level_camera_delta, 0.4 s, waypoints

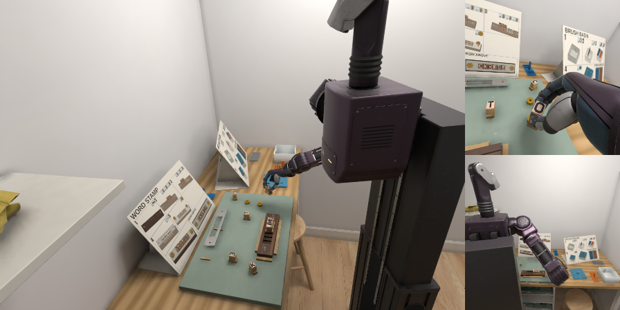R 90 689 1007, -44 88 -18, -62 -16 77, 19, tips 13 22 104, 19 54 105, 6 53 106, -8 34 51, -17 33 46. Base. Camera 835, -5 45 89, 99 11 0

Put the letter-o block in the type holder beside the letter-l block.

R488479413500471500485t501518495i499492498m499490496r500500497l500500498 B500500500
